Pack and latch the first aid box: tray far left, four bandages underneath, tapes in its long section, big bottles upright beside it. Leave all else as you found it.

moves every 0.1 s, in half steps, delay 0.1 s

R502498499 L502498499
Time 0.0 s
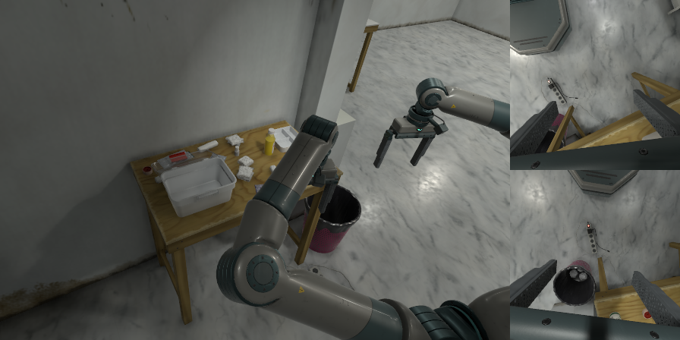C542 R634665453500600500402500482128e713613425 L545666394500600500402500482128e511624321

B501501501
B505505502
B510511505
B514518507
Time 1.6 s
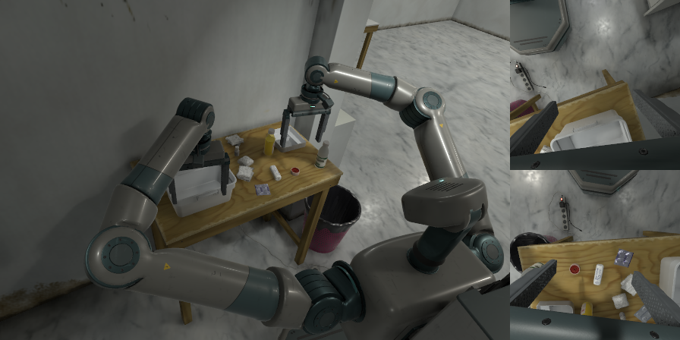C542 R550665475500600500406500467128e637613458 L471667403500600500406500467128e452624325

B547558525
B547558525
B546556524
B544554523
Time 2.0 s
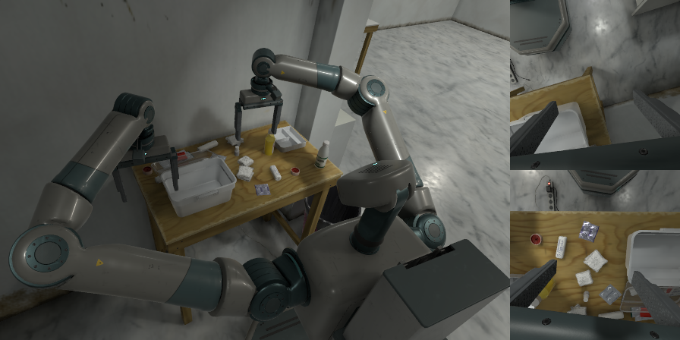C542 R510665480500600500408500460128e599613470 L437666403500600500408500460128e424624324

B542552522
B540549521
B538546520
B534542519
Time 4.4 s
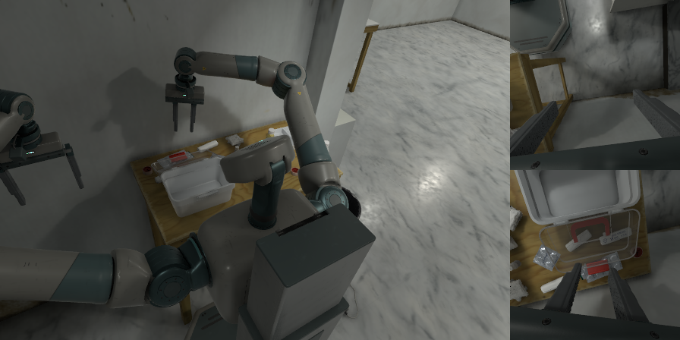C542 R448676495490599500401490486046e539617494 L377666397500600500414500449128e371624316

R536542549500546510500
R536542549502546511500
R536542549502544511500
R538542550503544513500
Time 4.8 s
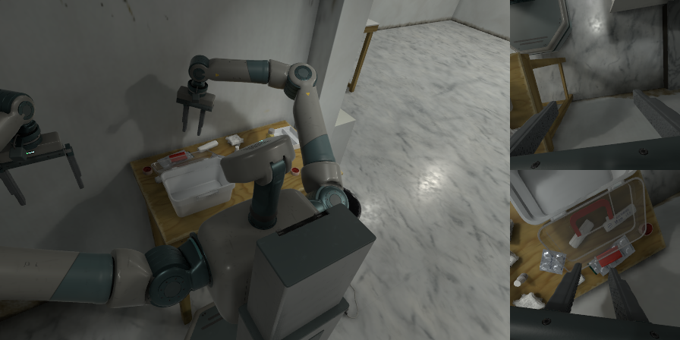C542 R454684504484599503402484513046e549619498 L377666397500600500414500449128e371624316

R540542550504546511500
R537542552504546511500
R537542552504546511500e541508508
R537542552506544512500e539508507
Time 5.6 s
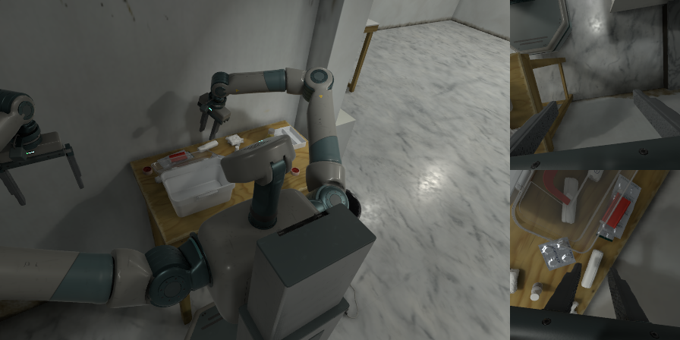C542 R466699521477596519425471559046e565623501 L377666397500600500414500449128e371624316

R529530535506532508500
R520518521503520505500
R510506511
hold
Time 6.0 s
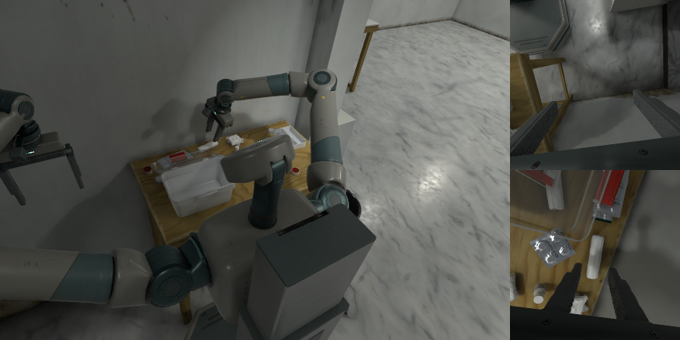C542 R471704527477594525437466570046e569625502 L377666397500600500414500449128e371624316

hold
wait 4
R505496497
hold
hold
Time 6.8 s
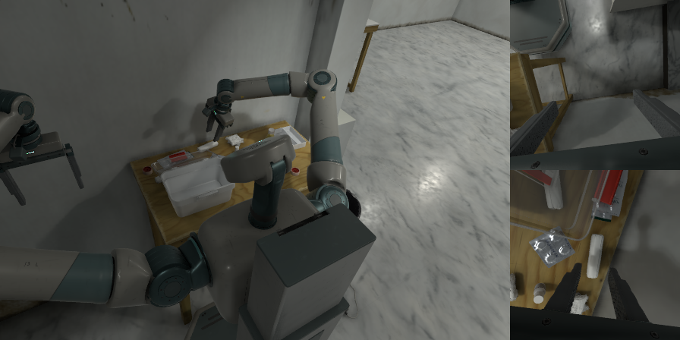C542 R471704527477594525438466571046e569625502 L377666397500600500414500449128e371624316

hold
hold
R493516504494502492500
R483538510485504486500
R472566514480506481500
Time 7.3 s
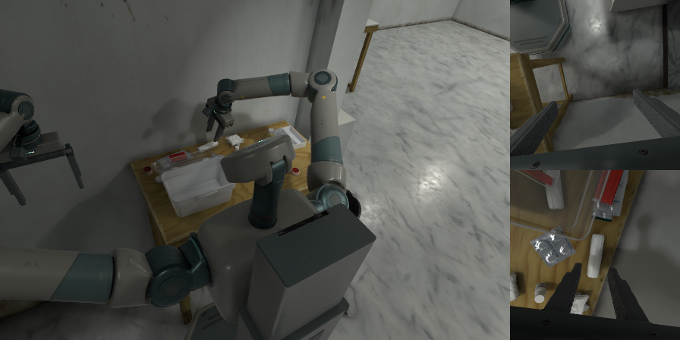C542 R471705528479595524438469572046e566626503 L377666397500600500414500449128e371624316

R472582516479504483500e415550513 L502498500
R478584513486502489500
R487574511
R497548505
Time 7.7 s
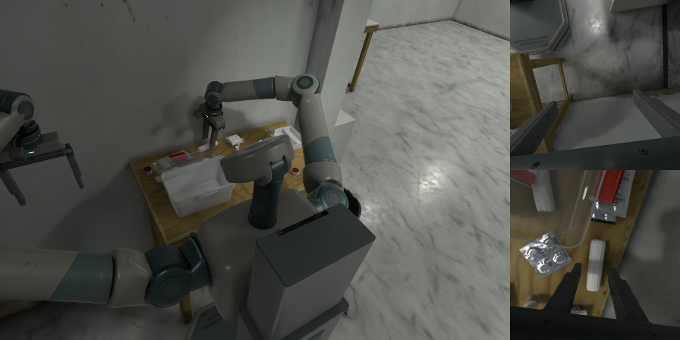C542 R466717530489598514437482576046e556632505 L377667397500600500414500449128e371624316

hold
R502504500
hold
hold
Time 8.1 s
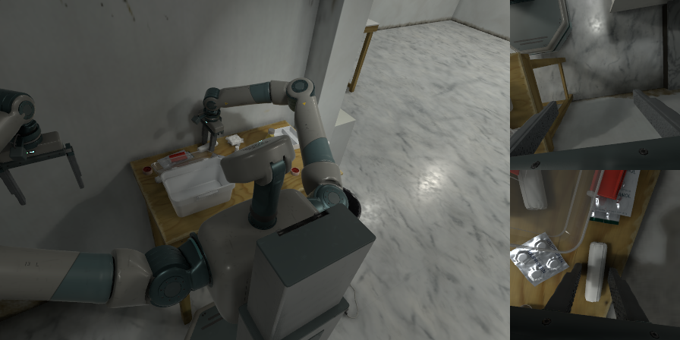C542 R465723531489599513437483576046e554636505 L377666397500600500414500449128e371624316

R502498500500500500468
R502500500
hold
hold
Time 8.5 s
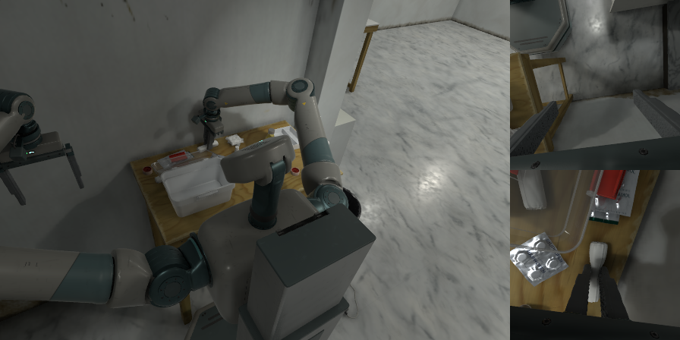C542 R465723531489599513437483576015e554636505 L377666397500600500414500449128e371624316

R506488499
R514468501
R521438499500496500500
R521408488500488500500
R512390474499476498500
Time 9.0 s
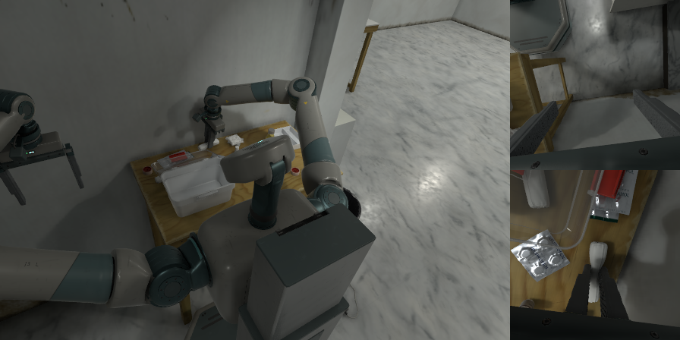C542 R467719531489599513436483575015e556634505 L377666397500600500414500449128e371624316

R503388460497466497500e506450481
R496398448497458495500e496454481
R490412438497454495500
R487430425497452495500
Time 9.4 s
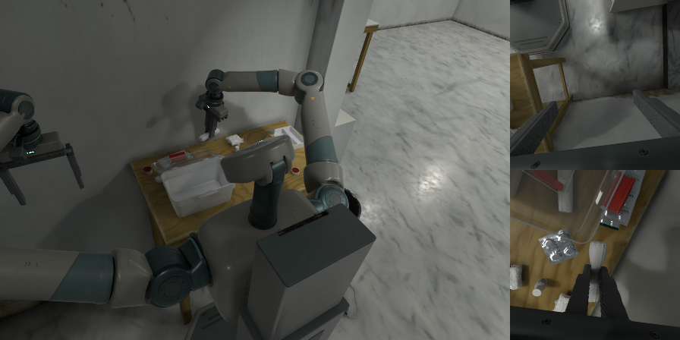C542 R468701526488599510424485564015e559626502 L377666397500600500414500449128e371624316

R485450414497454495500
R484468402497454493500
R482484393497454493500
R479492386497452493500
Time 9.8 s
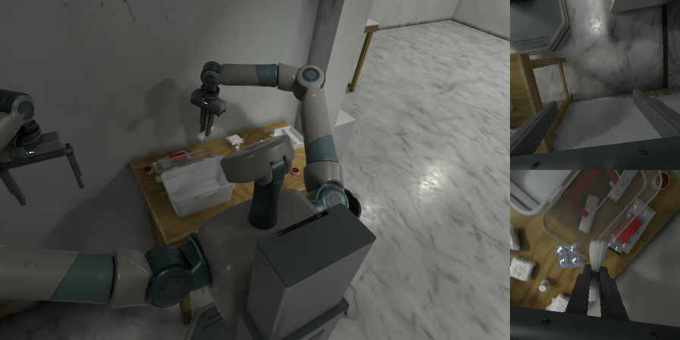C542 R465691512489599506409488541015e557621500 L377666397500600500414500449128e371624316

R480498384497452493500e461490489
R480500384497454493500e456488486
R480498384499454496500e454488485
R480498384499454496500e450490484
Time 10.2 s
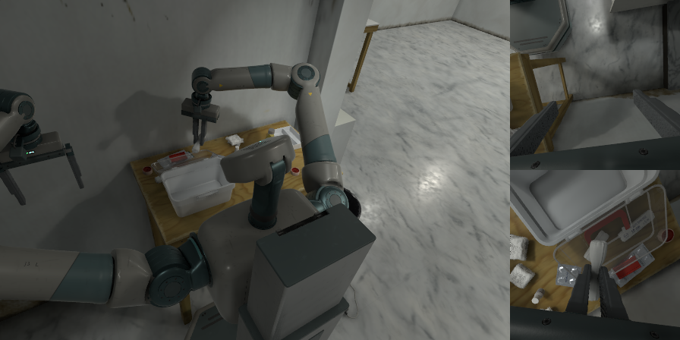C542 R461691493492600502401492514015e551619498 L377666397500600500414500449128e371624316

R480498384499454496500e444492483
R482500385499454494500e439492480
R482500385499452494500e436494477
R482498385499452494500e433494472
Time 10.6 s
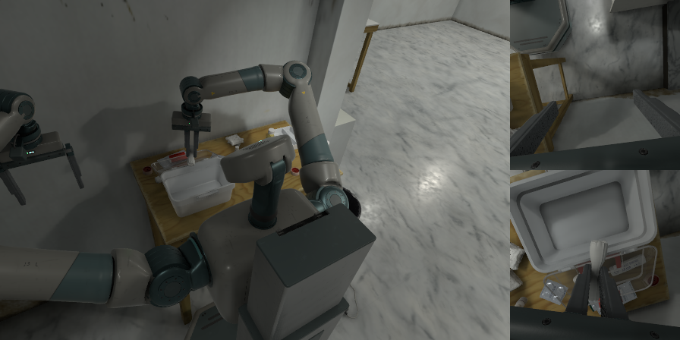C542 R457691474495600501401495487015e542616495 L377666397500600500414500449128e371623316

R479498386499454494500e429494469
R481498395499458494500e432494468
R484498408499464496500
R491498434500472498500
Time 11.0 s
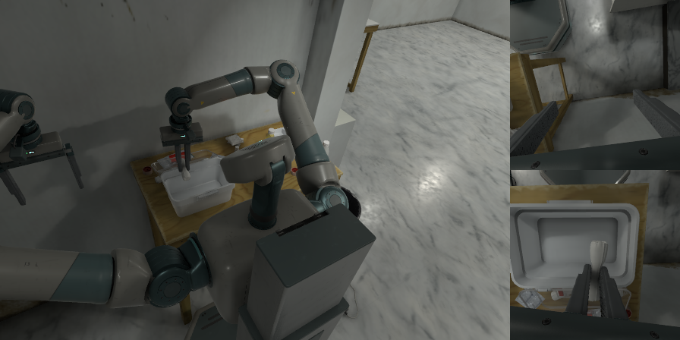C542 R452691452499600500409499458015e528614488 L377666397500600500414500449128e371624316

R496498462
hold
hold
R502498500498500500500
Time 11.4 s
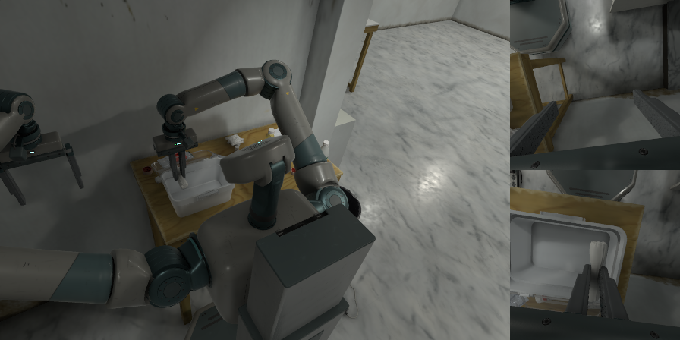C542 R451691446500600501414500450015e526614487 L377666397500600500414500449128e371623316

hold
hold
R502530499
R502562499
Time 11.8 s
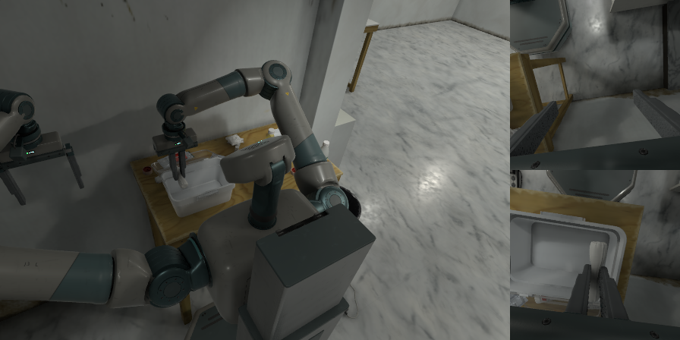C542 R451691446500600500414500450015e525614487 L377666397500600500414500449128e371624316

R502594500
R502606500e476550517
R502610499
R502606499
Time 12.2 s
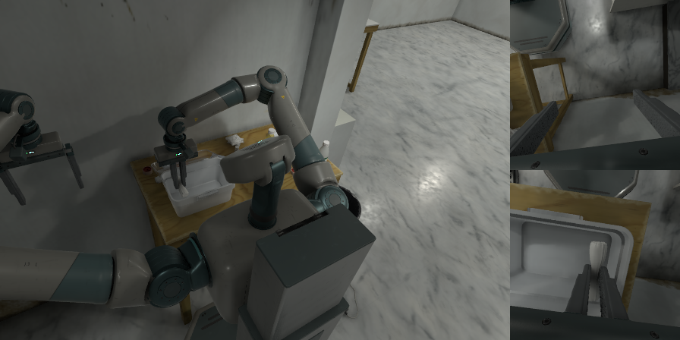C542 R451704446500600500414500450015e523621489 L377666397500600500414500449128e371624316

R502588499
R502566500
R502538499
hold
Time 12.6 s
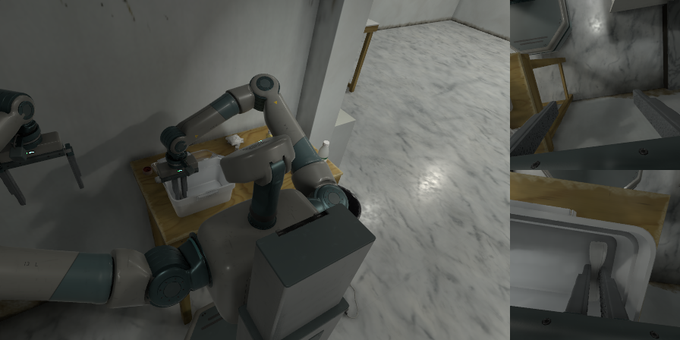C542 R451720446500600500414500450015e519629492 L377666397500600500414500449128e371623316

hold
hold
R502498500500500500516
hold
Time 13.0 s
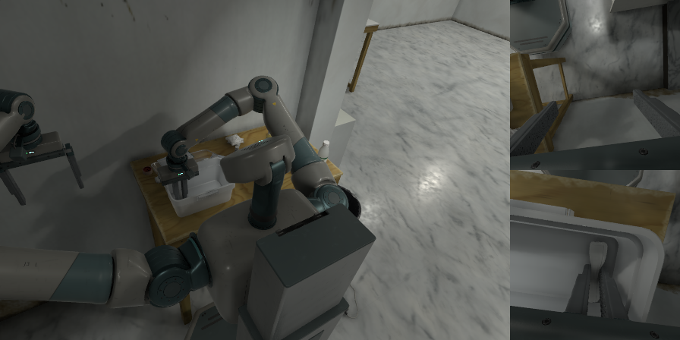C542 R451722446500600500414500450015e519631492 L377666397500600500414500449128e371623316

R502500500
hold
R502494499
R502464499
R502426499e515458489
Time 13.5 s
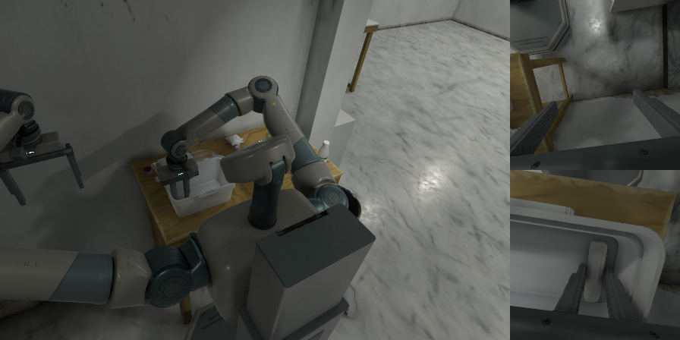C542 R451722446500600500414500450031e518631492 L377666397500600500414500449128e371623316

R502390500e524440483
R504372501e527434480
R510366502e535436481
R522372509500502500500
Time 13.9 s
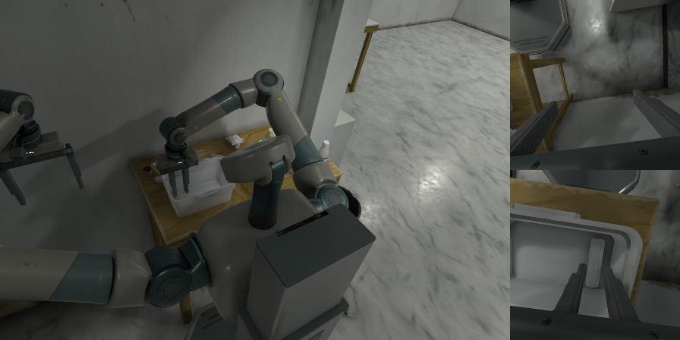C542 R451707446500600500414500450031e522622490 L377666397500600500414500449128e371624316

R557408528500504500500
R590450548500508500500
R615482562500508500500e620496542
R624496568500508500500e630504543
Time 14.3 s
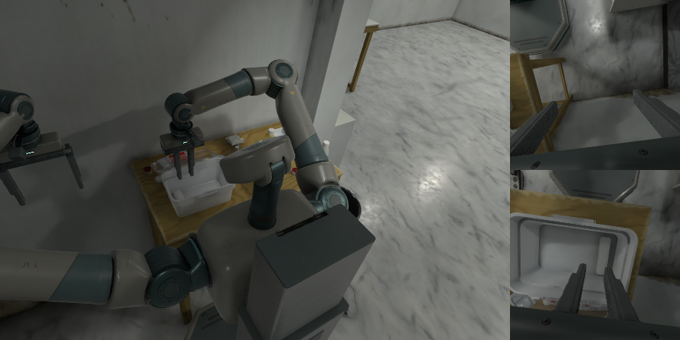C542 R458690450500600500413500451031e533614490 L377666397500600500414500449128e371624316

R626498566500508500500e633508535
R627500564500510498500e634518531
R627498564500510498500e638522526
R626500566500510498500e639528520
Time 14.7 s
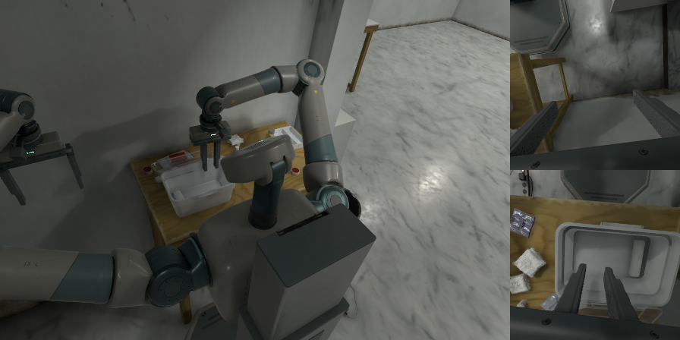C542 R479690461499600500410499456031e557615497 L377666397500600500414500449128e371624316

R626500566500508498500e641532512
R626504566500508498500e640540506
R624512566500508498500e638546499
R622520565500510498500e635554494
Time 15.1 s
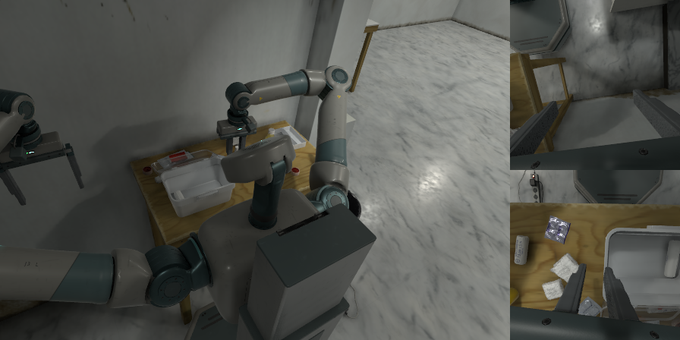C542 R500690473499600500408499461031e581621499 L377666397500600500414500449128e371624316

R620532565500510498500e632560490
R619540563500510498500e627566484
R617550560500508498500e622572479
R612556557500508498500e613576475
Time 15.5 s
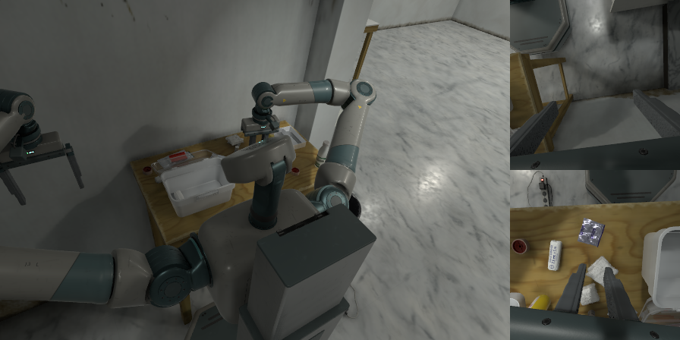C542 R520695484499600500406499466031e605630497 L377666397500600500414500449128e371624316

R597554551502508500500e595566471
R579544541
R549528526502504499500
R526512510500502498500
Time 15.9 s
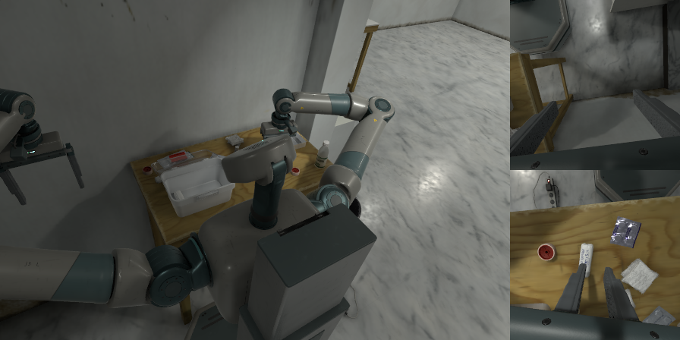C542 R538704493499600500405499470031e623642492 L378666397500600500414500449128e371624316

hold
hold
hold
hold
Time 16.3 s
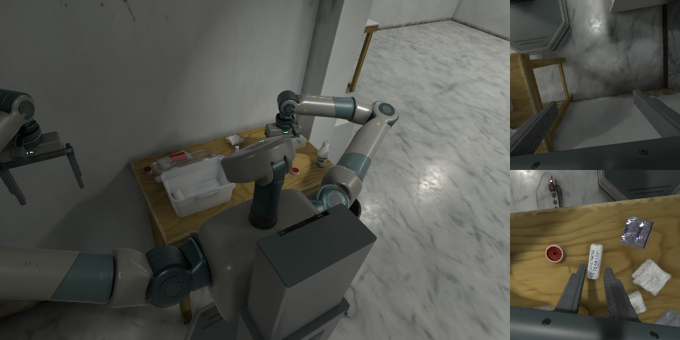C542 R541706494500600500404500471031e625644491 L378666397500600500414500449128e371624316

R500522500500498500515
R498548501
R498574501500498500500
R500584502
R500576500e498528508
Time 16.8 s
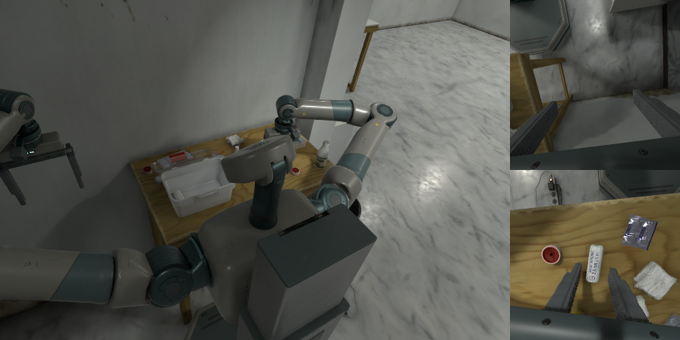C542 R540712494500600500405500470046e625647492 L378666397500600500414500449128e371624316

R502562499e497520505
R500536498
hold
hold
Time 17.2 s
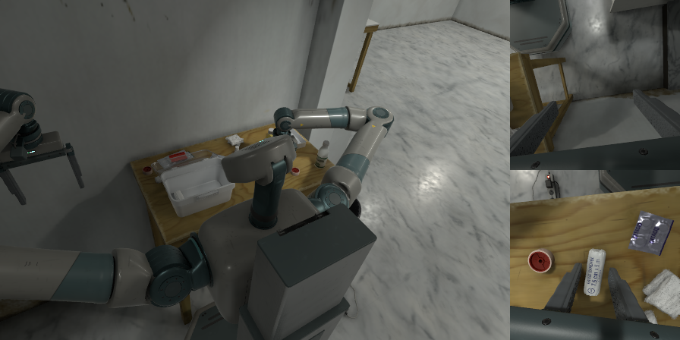C542 R540724495500600500405500470046e625651493 L378666397500600500414500449128e371624316

hold
R500500498500498500468
hold
hold
hold
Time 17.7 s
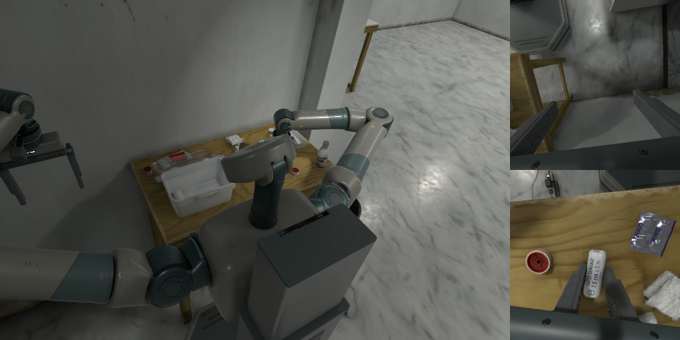C542 R540724494500600500405500469017e625651493 L378666397500600500414500449128e371624316

R502494500
R502474500
R499450498
R480422487
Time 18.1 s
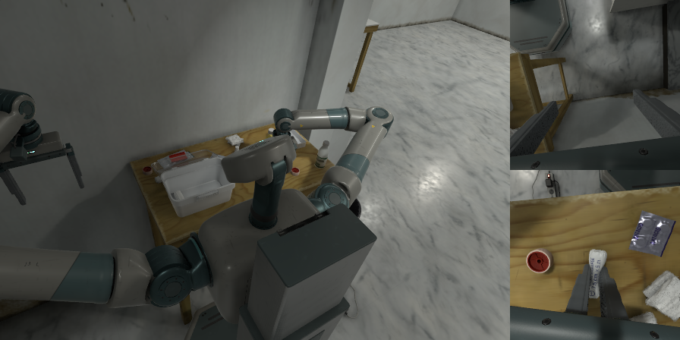C542 R540723495500600500405500469014e625651493 L378666397500600500414500449128e371624316

R457404474502496500500
R433400462500494500500e430426521
R417406452500492500500
R406416445500492500500
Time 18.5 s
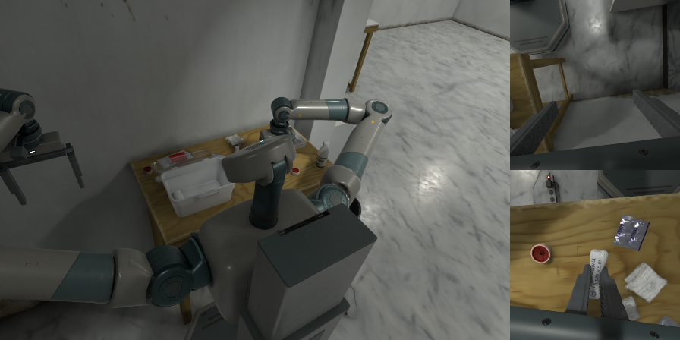C542 R534709492500600500405500468014e619643495 L378666397500600500414500449128e371624316

R399426441500492500500
R393438438500490500500e377428519
R387452437500490500500e370432513
R384468434500490502500e365442508
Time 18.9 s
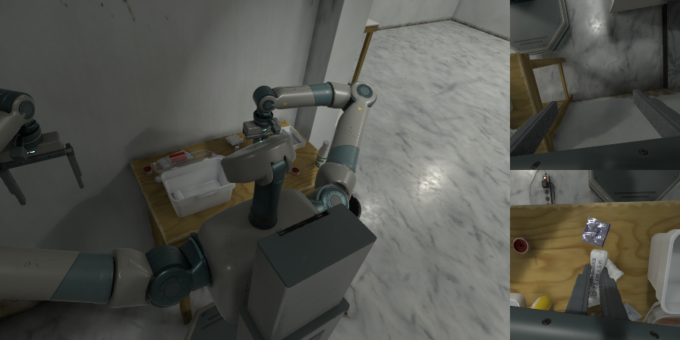C542 R518696482500600501407501463014e600630499 L377666397500600500414500449128e371624316

R380482433500492502500e359454504
R380492433498492501500e358464500
R380498433498492501500e356470493
R381498431500490502500
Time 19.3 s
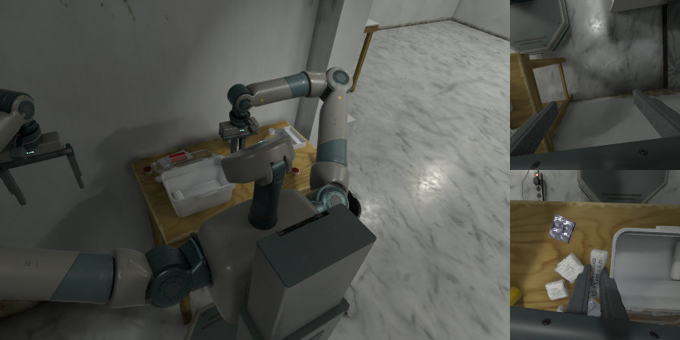C542 R497692471501600501409501458014e577620500 L377666397500600500414500449128e371624316

R381498431500490502500
R381498431500490502500e360486474
R384500434500492502500e369490470
R397500441500494502500e384492467
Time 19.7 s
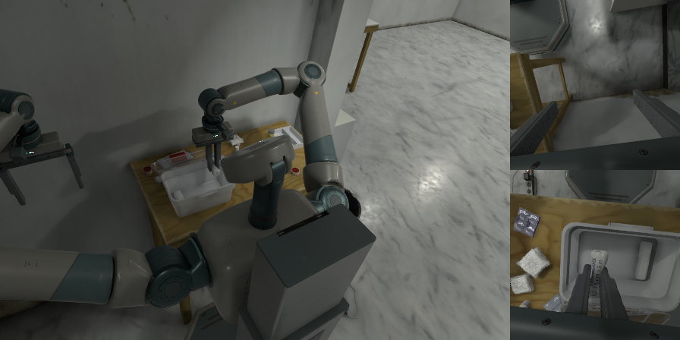C542 R476692460501600500412501453014e552617497 L377666397500600500414500449128e371624316

R417500452500494502500e408498470
R450498470e443500481
R477498484
hold
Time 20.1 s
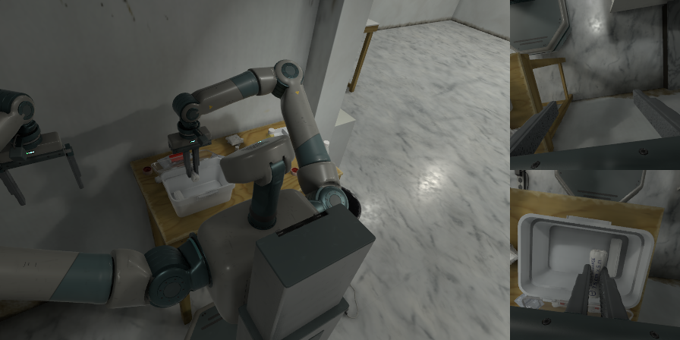C542 R461692452501600500413501450014e535615491 L377666397500600500414500449128e371624316

hold
hold
hold
R504526501
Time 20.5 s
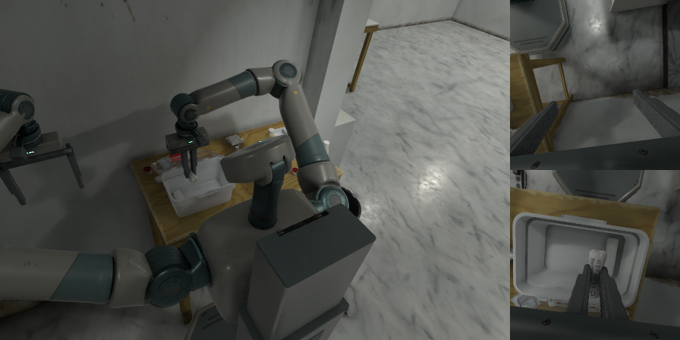C542 R460692451500600500413500450014e534615491 L377666397500600500414500449128e371623316

R504554501
R504582501
R502594500
R502600499e477550517
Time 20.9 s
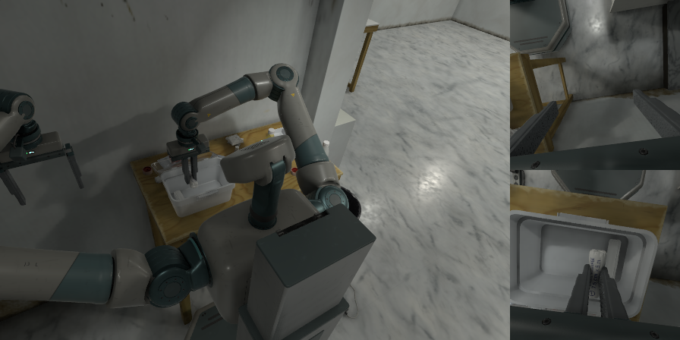C542 R460701451500600500413500450014e533619493 L377666397500600500414500449128e371624316

R502600499e476550515
R499590496e473546510
R492578492e468542505
R480552487e466532498
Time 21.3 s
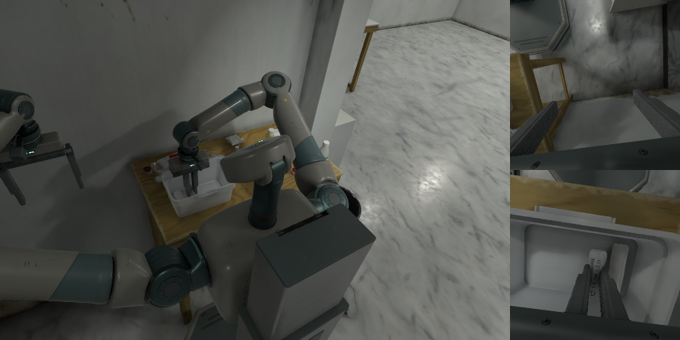C542 R460718451500600500413500450014e529627496 L377666397500600500414500449128e371624316

R475528484
R480508487
hold
hold
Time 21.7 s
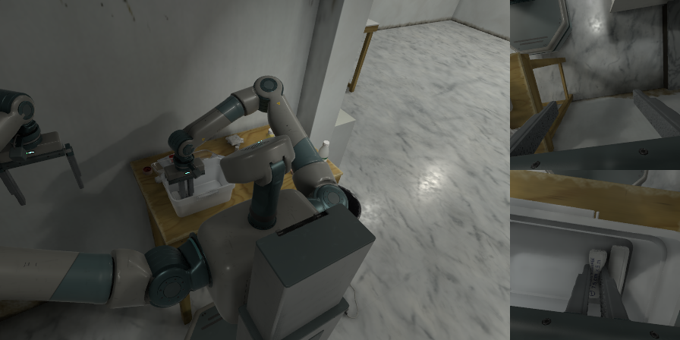C542 R456723449500600500413500450014e523631495 L377666397500600500414500449128e371624316

hold
hold
hold
R502500499500500500517 L516508526502500500460e492500527
R502494499 L532518557501500502460e490492551
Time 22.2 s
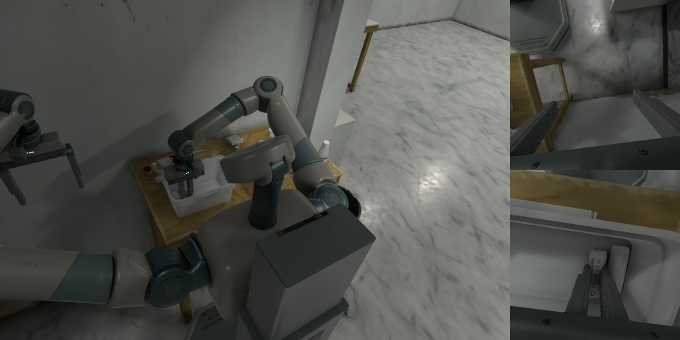C542 R456723449500600500413500450014e523631495 L377666397500600500414500449128e371624316

R502466500 L549528587503500503470e495476575
R502432500 L558534604503500503500e502462587
R502394500 L563534609505500503500e507458594
R502374499 L564536612e511458603
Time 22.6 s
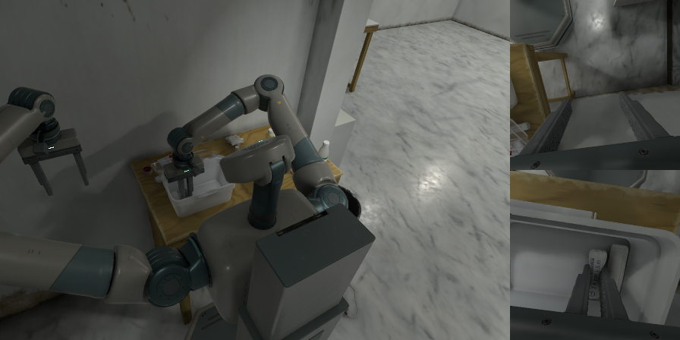C542 R456719449500600500413500450016e524629494 L384671409499600501414499448081e371620326

R506366501 L564536613506502501500e514464608
R514370509 L563538615508502502500e517468611
R539396536 L565538616e521472614
R566426561 L565536616507500504500
